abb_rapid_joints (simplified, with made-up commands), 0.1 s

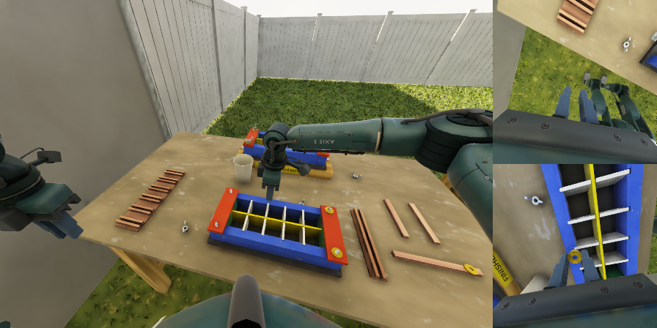R joints 98 23 -108 89 -82 76 -12, 485 -79 123, 0 0 -100, -97 24 0, 25. L joints 124 93 -111 131 -83 101 39, 297 369 214, 0 0 -100, -1 -100 0, 17. Torso joints 456. Base. Head 0 38. Camera 116 0 534, 79 0 -62, 0 -100 0
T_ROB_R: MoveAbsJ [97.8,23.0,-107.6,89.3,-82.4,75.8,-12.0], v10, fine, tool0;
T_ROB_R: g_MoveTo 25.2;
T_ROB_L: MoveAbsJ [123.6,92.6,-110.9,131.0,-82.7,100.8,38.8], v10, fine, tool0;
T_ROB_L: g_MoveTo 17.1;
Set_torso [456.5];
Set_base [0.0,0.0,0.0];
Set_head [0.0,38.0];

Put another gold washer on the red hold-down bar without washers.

T_ROB_R: MoveAbsJ [96.0,13.2,-105.9,78.6,-81.4,76.8,-12.7], v500, fine, tool0;
T_ROB_R: g_MoveTo 0.0;
T_ROB_L: MoveAbsJ [123.6,92.6,-110.8,131.0,-82.7,100.9,38.8], v10, fine, tool0;
Set_base [0.0,-0.1,0.0];
